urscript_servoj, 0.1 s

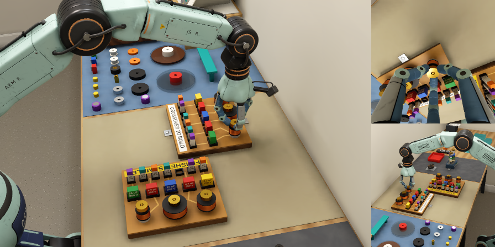R joints -4 44 57 0 69 154, 622 42 66, -1 0 -100, -87 -49 0, 18, tips 0 -17 147, 14 9 146, -14 10 146. Torso joints 162. Base. Camera 334 -836 809, 14 77 -63, 98 -21 -5
servoj([-0.0638, 0.7629, 0.9926, -0.0073, 1.1990, 2.6941])
rq_move(223)
set_thumb([0.000, -0.017, 0.147])
set_index([0.014, 0.009, 0.146])
set_middle([-0.014, 0.010, 0.146])
set_torso([0.162])
set_base([0.000, 0.000, 0.0000])

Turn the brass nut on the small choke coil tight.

servoj([-0.0637, 0.7580, 0.9999, -0.0061, 1.1958, 2.8682])
rq_move(227)
set_thumb([0.000, 0.011, 0.130])
set_index([-0.014, -0.010, 0.124])
set_middle([0.012, -0.014, 0.124])
